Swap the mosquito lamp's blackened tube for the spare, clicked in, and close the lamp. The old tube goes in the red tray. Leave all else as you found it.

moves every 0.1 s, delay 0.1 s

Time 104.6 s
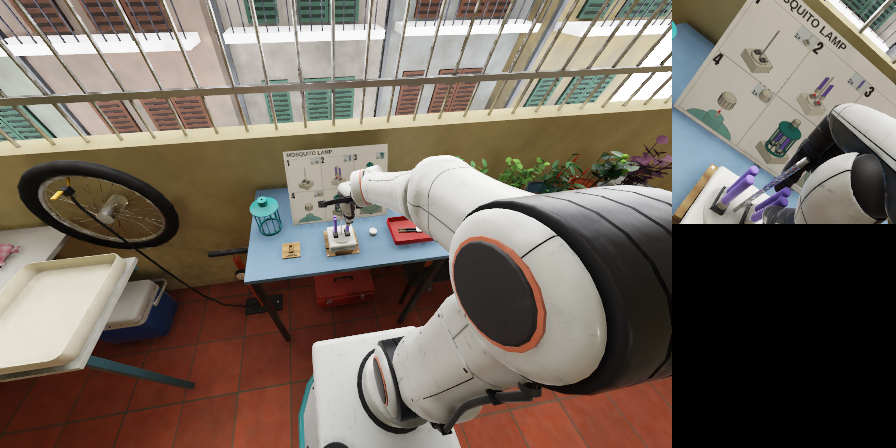C549 R510643387501600503485497599006t522548676i522586678m510564589r485561579l469559572e534526266 E491549

R501499500t502521493i504478492
R501501500t500507498i501492498
Rt500499500i500501500
R500498499t500499500i500501500
R500489499t500499500i500502500
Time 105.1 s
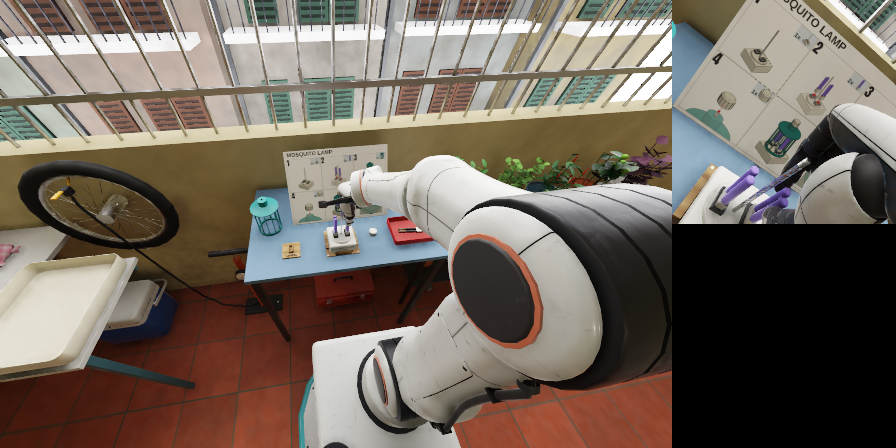C549 R510643387501600503485497599008t522546676i522587678m510564589r485561579l469559572e534526267 E491549

R501479499t500498500i499502500
R501468499t500495500i499505500m500499502r500499502l500499502
R500460499t500489500i499510500m500501505r501496504l500500504
R498455500t500485500i500514499m499498509r500498508l501497507
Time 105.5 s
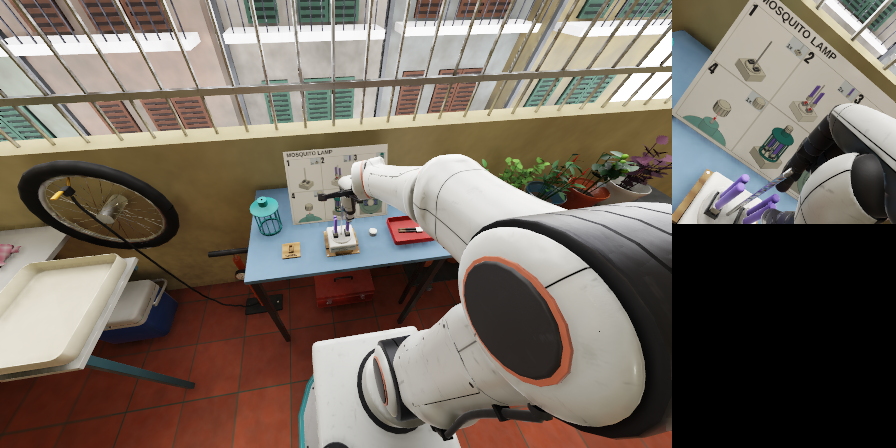C549 R510635387501600503485497599012t522543676i521590678m510564590r485560580l469559573e535526262 E491549

R494453501t500487500i500512499m499499505r500499506l501499504
R483458504m499498509r500500504l501498506
R471467507i500503500m500500508r500500503l501498504
R461482510499499500500r500500503l501498504
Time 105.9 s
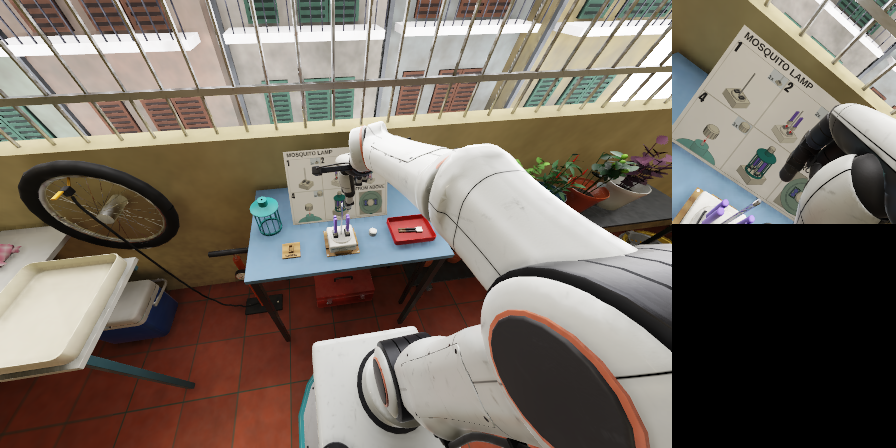C549 R506616388501600504485497599034t521528676i521605678m509562599r486558588l469557580e536527256 E491549

R456495511499498500500r500500503l501500502
R454505511m500500501r500500503l500500502
R455509510499499501500r500500503
R455510510
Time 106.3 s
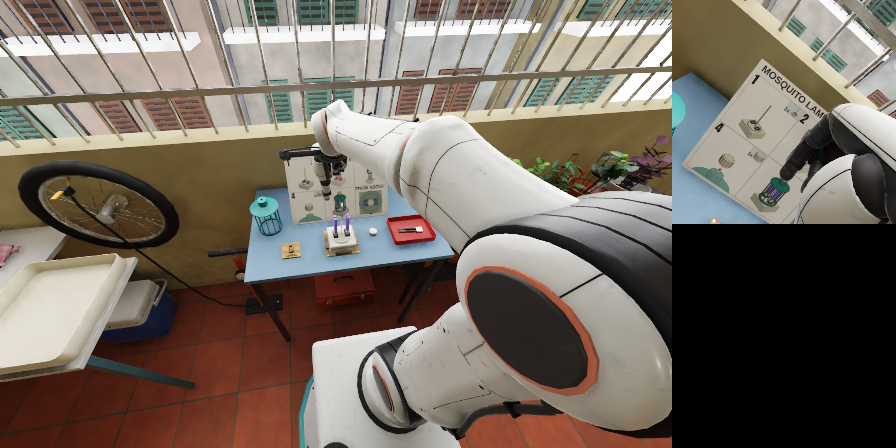C549 R488612392502600502484498599036t522527676i521606678m509562605r486557591l470556584e535526265 E491549

R455510511500498502500l501500500
R455510510
R455511510
R455510510500499501500
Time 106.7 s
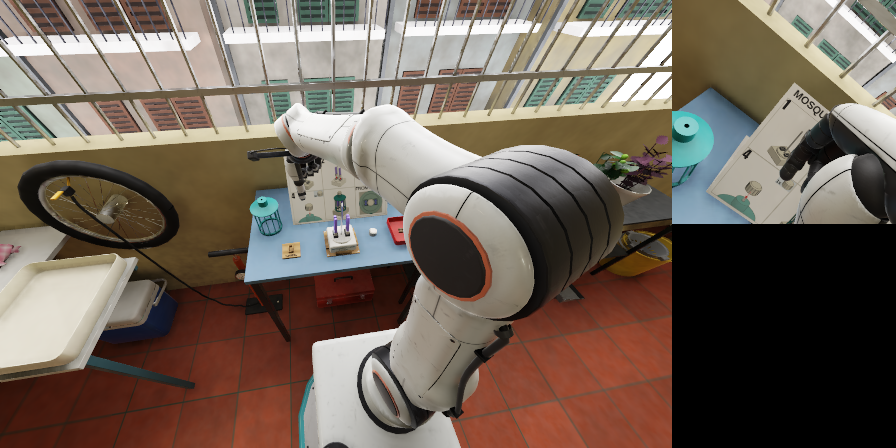C549 R468616397502600501482500598036t522527676i521606678m509562605r486557593l470555585e528527278 E491549

R455510511
R455510511501499502500
R457510510501499502500
R460509509
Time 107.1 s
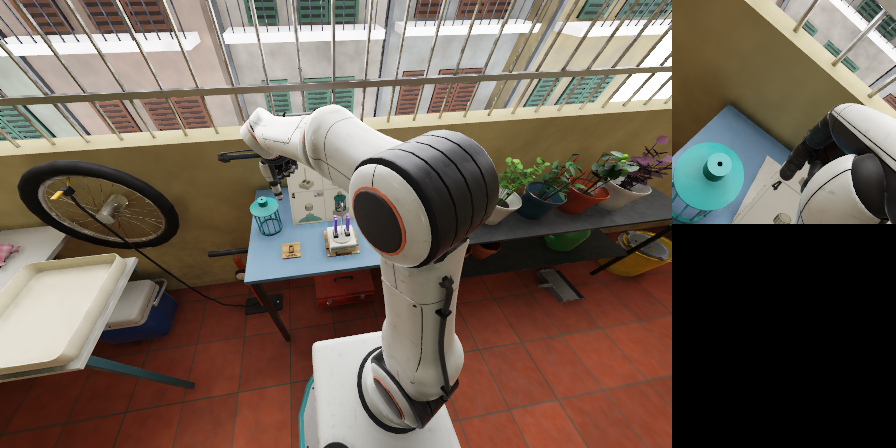C549 R448621402502600500481500598036t522527676i521606678m509562605r486557593l470555585e518531289 E491549

R465508508500499501500
R474505506
R483503504501499502500
R493500501
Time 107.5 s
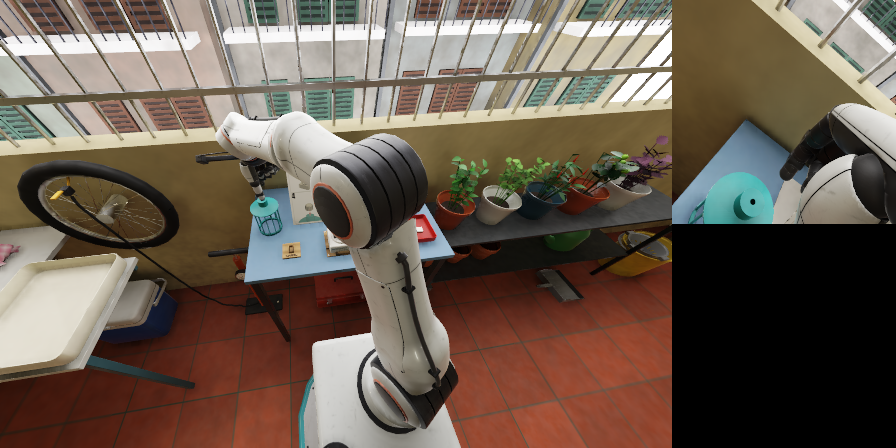C549 R432625405502600499480501598036t522527676i521606678m509562605r486557593l470555585e508536297 E491549

R499499500
hold
hold
R502499499500500500500
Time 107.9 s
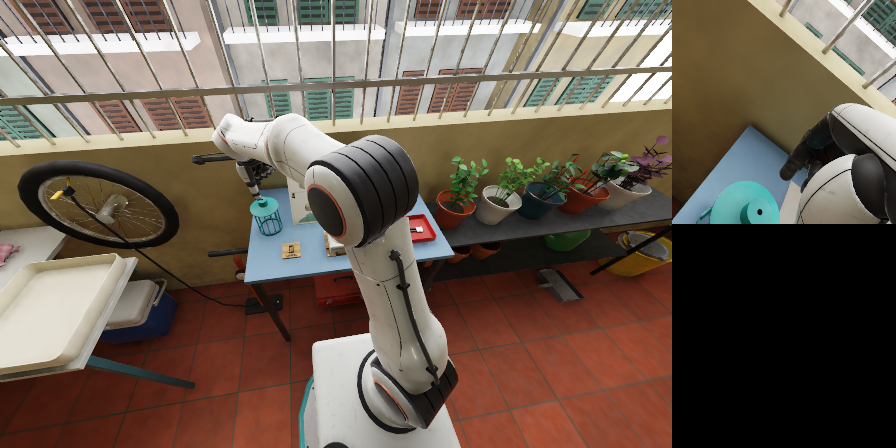C549 R430625406500600500479500598036t522527676i521606678m509562605r486557593l470555585e507537298 E491549

hold
R501503499
R501512498
R502520498
R502524498
